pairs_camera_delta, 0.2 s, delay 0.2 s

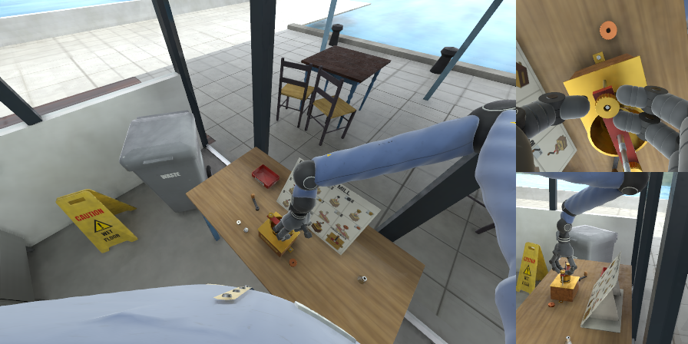R 143 260 801, -1 64 77, -93 27 -24, 25, tips 0 -24 158, 15 24 160, -15 23 160. Camera 953, -1 -64 -77

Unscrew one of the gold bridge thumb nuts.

position x=-2 y=+1 z=+0 rotation rx=-0.3 ry=+20.0 rz=+23.8 grip=+1 thumb thumb_x=+0 thumb_y=+0 thumb_z=+0 index index_x=+0 index_y=+0 index_z=-1 middle middle_x=+0 middle_y=+0 middle_z=+0
